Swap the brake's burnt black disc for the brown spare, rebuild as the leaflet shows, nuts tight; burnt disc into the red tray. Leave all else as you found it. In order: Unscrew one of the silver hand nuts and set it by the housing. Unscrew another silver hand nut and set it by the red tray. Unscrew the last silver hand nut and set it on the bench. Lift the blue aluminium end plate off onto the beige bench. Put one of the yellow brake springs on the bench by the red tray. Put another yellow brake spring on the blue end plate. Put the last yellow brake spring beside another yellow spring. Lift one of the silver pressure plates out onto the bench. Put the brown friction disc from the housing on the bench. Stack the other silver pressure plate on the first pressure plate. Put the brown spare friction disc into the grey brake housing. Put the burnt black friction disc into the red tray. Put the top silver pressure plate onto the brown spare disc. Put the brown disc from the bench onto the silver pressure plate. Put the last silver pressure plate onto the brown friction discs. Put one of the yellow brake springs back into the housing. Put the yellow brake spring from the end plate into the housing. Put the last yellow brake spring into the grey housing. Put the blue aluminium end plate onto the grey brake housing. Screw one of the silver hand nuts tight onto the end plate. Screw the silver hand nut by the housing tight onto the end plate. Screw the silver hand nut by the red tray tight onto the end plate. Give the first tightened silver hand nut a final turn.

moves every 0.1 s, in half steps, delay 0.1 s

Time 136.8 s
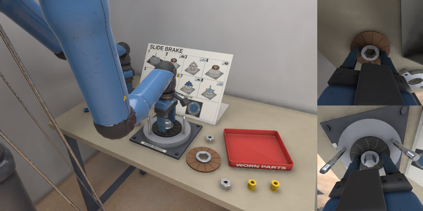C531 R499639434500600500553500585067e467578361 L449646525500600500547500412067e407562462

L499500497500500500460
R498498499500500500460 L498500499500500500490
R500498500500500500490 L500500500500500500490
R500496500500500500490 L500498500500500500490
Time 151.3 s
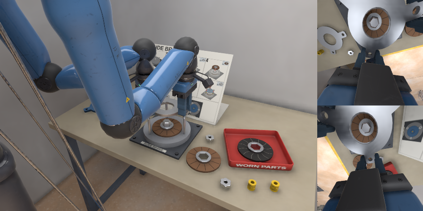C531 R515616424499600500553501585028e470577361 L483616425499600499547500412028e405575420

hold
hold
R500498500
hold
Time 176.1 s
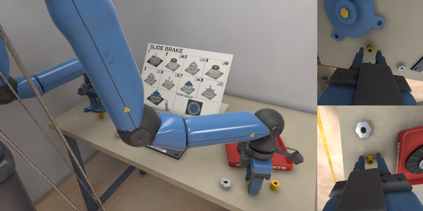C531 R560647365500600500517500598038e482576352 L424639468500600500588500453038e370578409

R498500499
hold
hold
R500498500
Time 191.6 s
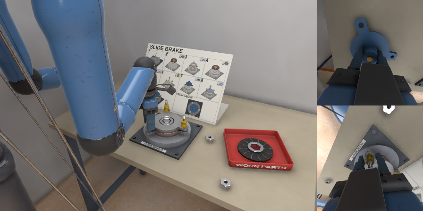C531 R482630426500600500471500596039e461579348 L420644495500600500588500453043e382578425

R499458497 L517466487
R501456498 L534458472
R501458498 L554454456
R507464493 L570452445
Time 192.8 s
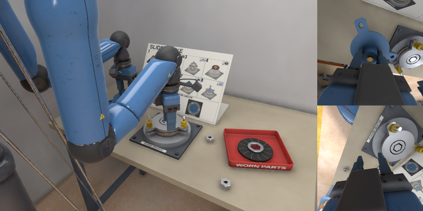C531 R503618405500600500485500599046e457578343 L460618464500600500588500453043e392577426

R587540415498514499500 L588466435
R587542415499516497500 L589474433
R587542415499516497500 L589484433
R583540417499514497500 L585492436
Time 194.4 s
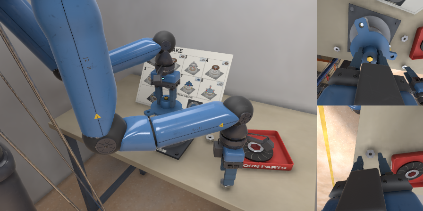C531 R541638368500600500510500599046e463578350 L499613434500600500588500453043e421568424

hold
hold
R498498499 L498496499
hold
hold
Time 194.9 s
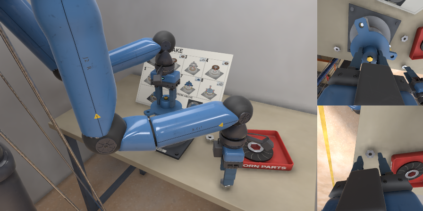C531 R541638368500600500510500600046e463578350 L499613435500600500588500453043e421568424

L498500499
L498504499
R500506500 L498510499
R500516500 L498512499
R500524500 L500514500
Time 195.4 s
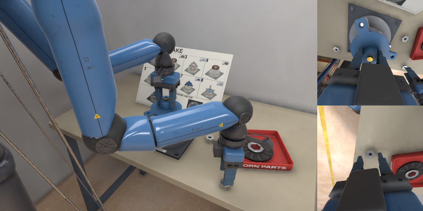C531 R541639368500600500510500600046e463578350 L499615434500600500588500453043e420568424

R498530499 L500518500
R498530499 L498518499
R498524499 L498514499
R500516500 L500508500
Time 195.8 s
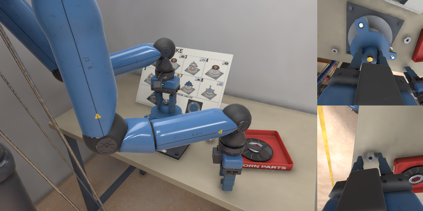C531 R541645368500600499510501600046e463578350 L499620434500600500588500453043e420568424

R500508500 L500504500
R500502500
hold
hold
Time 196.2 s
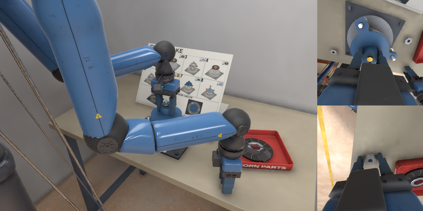C531 R541648368500600500510500600046e464578350 L499621434500600500588500453043e420568424

R498500499500500500460 L498500499500500500515
R498500499500500500460
R498500499500500500460
R500498500500500500464
L500498500
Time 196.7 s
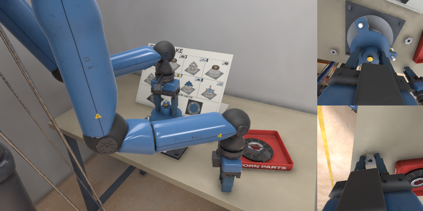C531 R541648368500600500510500600033e464578350 L499621434500600500588500453058e420568424

R500488500 L500484500
R498476503501498498500 L500468500500500500487
R488464511501488498500 L500458500
R474458522500478500500 L497458501
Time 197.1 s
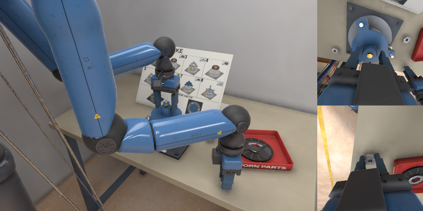C531 R540644368501600500508500600032e463578350 L499617434500600500588500453058e420568424

R454452542499468502500 L485466505
R438448560501462503500 L471476512
R424446575502460501500 L447486524
R416446582502458501500 L426492531
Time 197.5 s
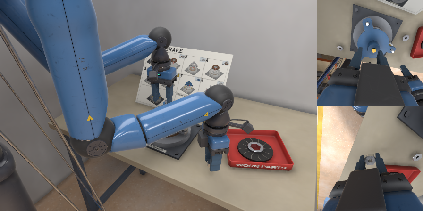C531 R530634379500600500483500599032e457578347 L495610436501600500588499453045e418569424

R412446584502456501500 L410500538
R412448584502456501500 L403504541
R413452585501456503500 L401508541
R413458585501456503500 L401512541
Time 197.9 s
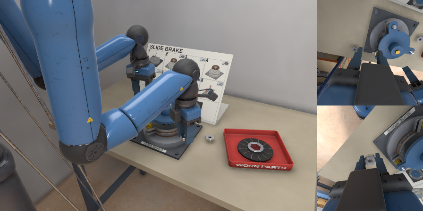C531 R511622397501600500452501588032e454578342 L475610445501600500588499453045e403575424

R416464584501456503500 L402512542
R416472584501456503500 L402510542
R420484578502458501500 L409508540
R429496568502460501500 L419508534
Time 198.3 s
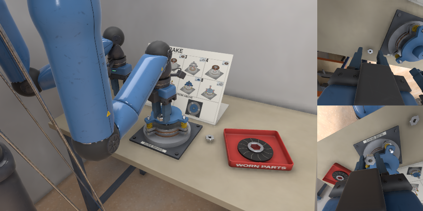C531 R492615415501600500425501567032e459578345 L453612454501600499588499453045e386578421

R448506552501466503500 L441506527
R468510532499474502500 L463502517
R486510515500486500500 L484500507
R497506505502494501500 L497500501
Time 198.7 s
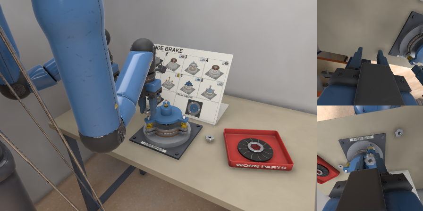C531 R482616425500600499412501548032e462578351 L441613459501600499588499453045e378578417

hold
L500500500
hold
hold
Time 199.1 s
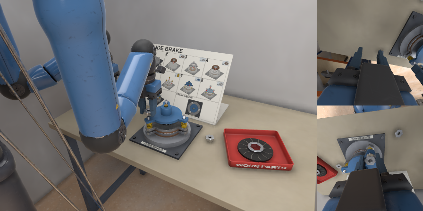C531 R482617425500600500412500547032e462578351 L441613459500600500588500453045e377578417

R500504500
R502508501
R500512500
R500512500
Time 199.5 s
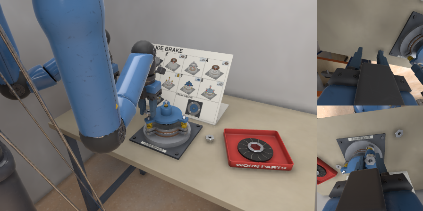C531 R482618425500600500412500547032e462578351 L441613459500600500588500453045e377578417

R500512500
R500512500
R500508500
hold
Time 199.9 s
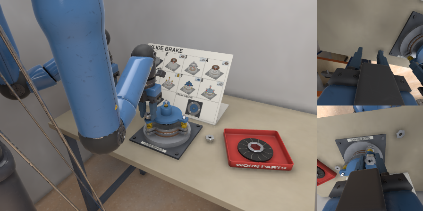C531 R482621425500600500412500547032e462578350 L441613459500600500588500453045e377578417

hold
R502500501500546500500
R502502501500594500500
R502502501500610500500
R502502501500610500500
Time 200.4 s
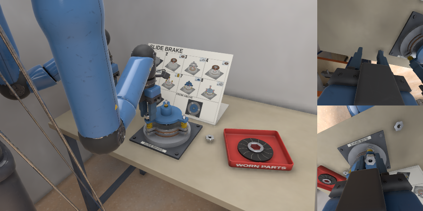C531 R482621425500600500433500574032e462578350 L441613459500600500588500453045e377578417

R502502501500610500500
R502502501500610500500
R502502501500610500500
R502502501500610500500
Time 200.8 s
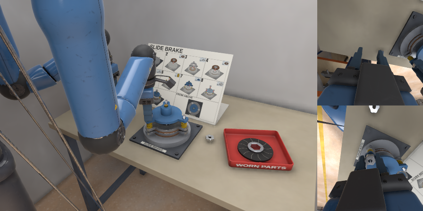C531 R482621425500600500509500600032e462578350 L441613459500600500588500453045e377578417

R500502500500610500500
R500502500500610500500
R500502500500610500500
R500502500500610500500
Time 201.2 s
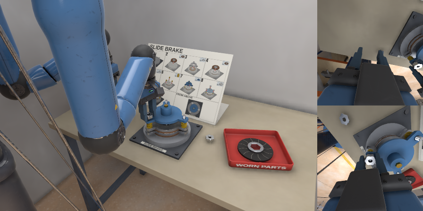C531 R482621425500600500580500560032e462578350 L441613459500600500588500453045e377578417

R500502500500610500500
R500502500500610500500
R500502500500610500500
R500502500500610500500
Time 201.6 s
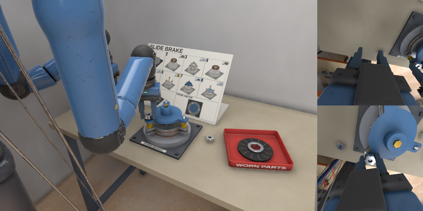C531 R482621425500600500598500481032e462578350 L441613459500600500588500453045e377578417

R500502500500610500500
R500502500500610500500
R500502500502610501500
R500502500502610501500
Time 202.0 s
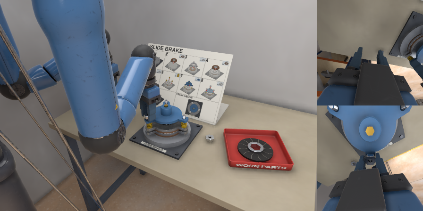C531 R482621425500600500552500415032e462578350 L441613459500600500588500453045e377578417

R500502500500610500500
R500502500500610500500
R500502500502610501500
R500502500500610500500
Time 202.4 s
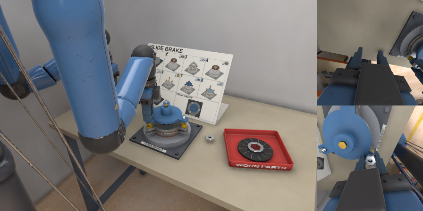C531 R482621425500600500472500404032e462578350 L441613459500600500588500453045e377578417

R499502502500610500500
R499502502500610500500
R499502502500610500500
R500502500500602500513
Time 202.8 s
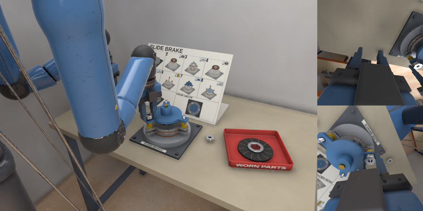C531 R482621425500600500410500456032e462578350 L441613459500600500588500453045e377578417

R500502500500562500500
R500502500500522500500
hold
hold
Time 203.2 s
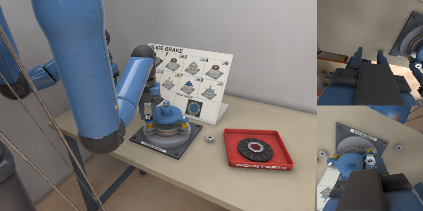C531 R482621425500600500400500504037e462578350 L441613459500600500588500453045e377578417

hold
R500498500500492500500
R500498500500450500500
R500500500500406500500
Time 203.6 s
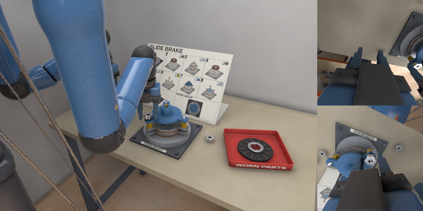C531 R482621425500600500400500501045e462578350 L441613459500600500588500453045e377578417

R500500500500386500500
R500500500500382500500
R500500500500384500500
R500500500500384500500
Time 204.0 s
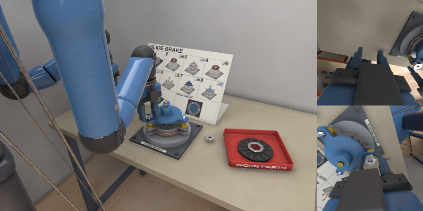C531 R482621425500600500429500429045e462578350 L441613459500600500588500453045e377578417

R500498500500382500500
R500498500500382500500
R500500500500382500500
R500500500500382500500
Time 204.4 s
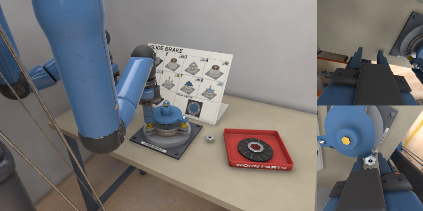C531 R482621425500600500511500401045e462578350 L441613459500600500588500453045e377578417

R498500499500382500500
R500500500500384500500
R500500500500384500500
R500500500500384500500
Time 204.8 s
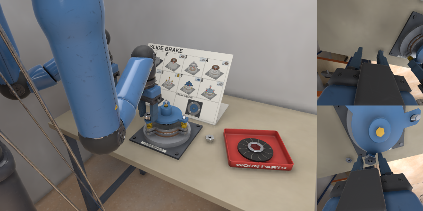C531 R482621425500600500584500446045e462578350 L441613459500600500588500453045e377578417

R500500500500382500500
R500498500500382500500
R500498500500382500500
R500500500500384500500
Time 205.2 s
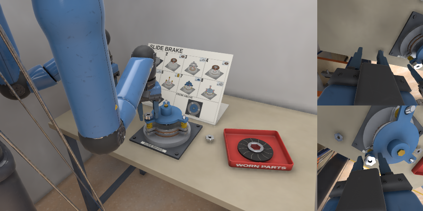C531 R482621425500600500595500533045e462578350 L441613459500600500588500453045e377578417

R500500500500384500500
R500500500501382498500
R500500500501382498500
R498500499500386500460
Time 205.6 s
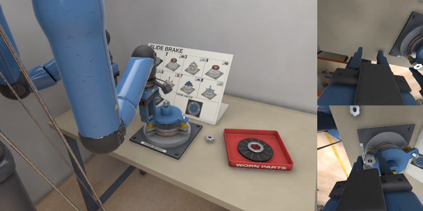C531 R482621426500600500544500590045e462578350 L441613459500600500588500453045e377578417

R498498499500408500460
R500498500500436500460
R500500500500468500500
R500500500500490500463
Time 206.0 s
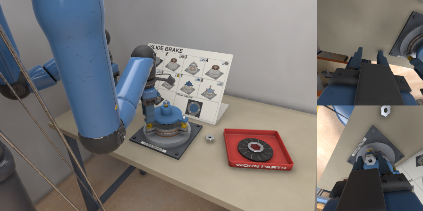C531 R482621425500600500466500594037e462578350 L441613459500600500588500453045e377578417

hold
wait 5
R502502501
hold
hold
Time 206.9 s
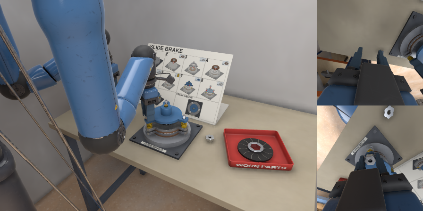C531 R482621425500600500461500592033e462578350 L441613459500600500588500453045e377578417

R502502501500548500500
R502502501500596500500
R502502501500612500500
R502502501500612500500
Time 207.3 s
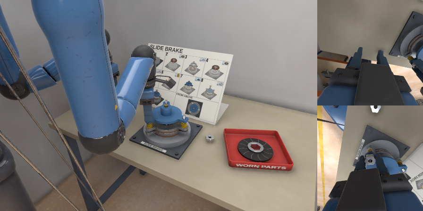C531 R482621425500600500506500600033e462578350 L441613459500600500588500453045e377578417

R502502501500614500500
R502502501500614500500
R502502501500614500500
R502502501500614500500
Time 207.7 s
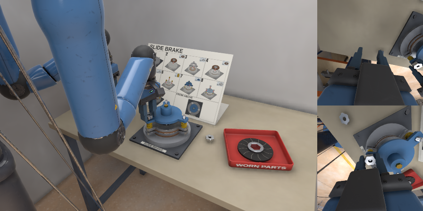C531 R482621425500600500579500561033e462578350 L441613459500600500588500453045e377578417

R502502501500614500500
R502502501500614500500
R502502501500614500500
R502502501500614500500
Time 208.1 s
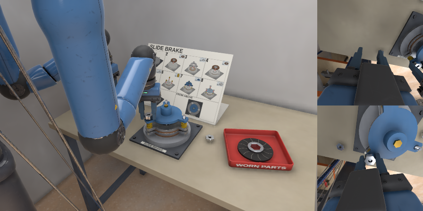C531 R482621425500600500598500480033e462578350 L441613459500600500588500453045e377578417

R502502501500614500500
R502502501500614500500
R502502501500614500500
R502502501500614500500
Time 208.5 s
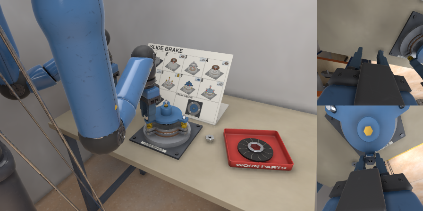C531 R482621425500600500549500413033e462578350 L441613459500600500588500453045e377578417

R502502501500614500500
R502502501500614500500
R502502501500614500500
R502502501500614500500
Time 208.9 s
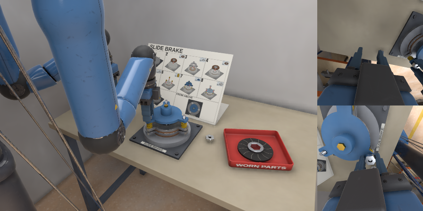C531 R482622425500600500476500403033e462578350 L441613459500600500588500453045e377578417

R502502501500614500500
R502502501500614500500
R502502501500614500500
R502502501500606500512
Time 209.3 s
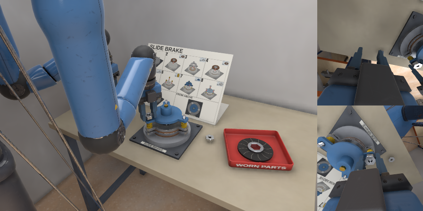C531 R482622425500600500407500464033e462578350 L441613459500600500588500453045e377578417

R502502501500566500500
hold
hold
hold
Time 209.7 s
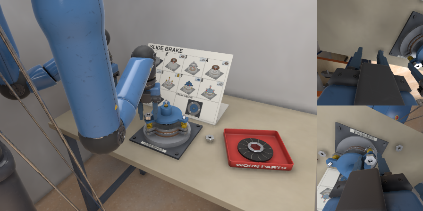C531 R482622425500600500400500503045e462578350 L441613459500600500588500453045e377578417

hold
R500500500500492500500
R498500499500452500500
R498498499500408500500
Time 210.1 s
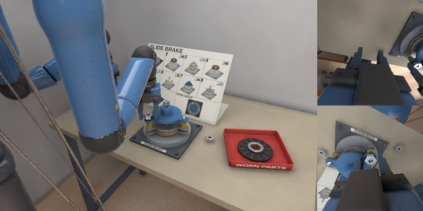C531 R482622426500600500400500501045e462578350 L441613459500600500588500453045e377578417

R500498500500386500500
R500500500500382500500
R500500500500382500500
R500500500500382500500
